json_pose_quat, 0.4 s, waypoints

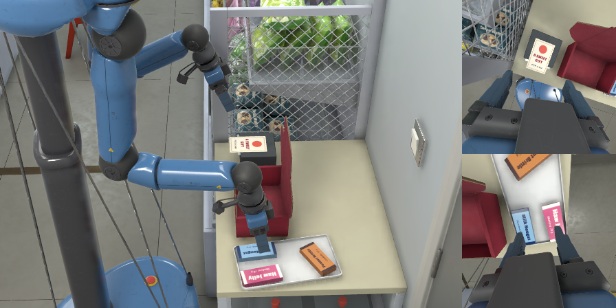R 374 -326 112, 18 -1 -98, -4 -100 0, 56. L 367 109 262, 37 0 -93, 0 -100 0, 94. Base. Camera 69 -1494 1407, 15 75 -64, 98 -19 -1
{"right": {"position": [0.374, -0.326, 0.112], "rotation": [0.003, 0.996, -0.020, 0.090], "gripper": 0.056}, "left": {"position": [0.367, 0.109, 0.262], "rotation": [0.000, 0.982, 0.000, 0.190], "gripper": 0.094}, "base": [0.000, 0.000, 0.000]}

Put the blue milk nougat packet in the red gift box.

{"right": {"position": [0.376, -0.284, 0.041], "rotation": [0.002, 0.998, -0.024, 0.061]}, "left": {"position": [0.368, 0.109, 0.261]}}
